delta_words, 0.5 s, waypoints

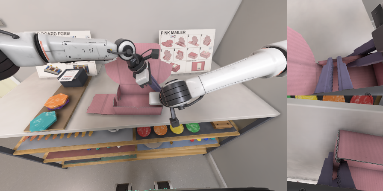R 86 387 334, 0 81 59, -100 1 -1, 10. L 77 334 373, 55 82 15, 2 16 -99, 10. Base. Camera 422, 0 71 70, 100 0 0

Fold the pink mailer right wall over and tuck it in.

R left 1 down 1 tipaway 0 close 1 L left 1 down 28 away 1 tipleft 2 close 1 B500500500
